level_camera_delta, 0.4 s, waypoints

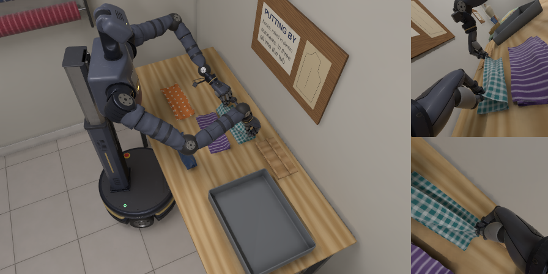R 233 1348 1076, -19 98 -9, 86 21 46, 0, tips 13 50 124, 22 55 127, 3 54 127, -12 47 122, -28 50 110. L 128 1354 1280, 35 90 -24, -60 42 68, 0, tips 14 -43 124, 22 -51 126, 7 -49 127, -13 -47 121, -28 -49 109. Base. Camera 1414, 1 79 61, 100 -1 0

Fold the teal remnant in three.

R520519509495502507501t507533482i497475489m502488494r500501500l500501500 L522517512497509508500t506468483i497523489m498512493r500500500l500500500 B500500500
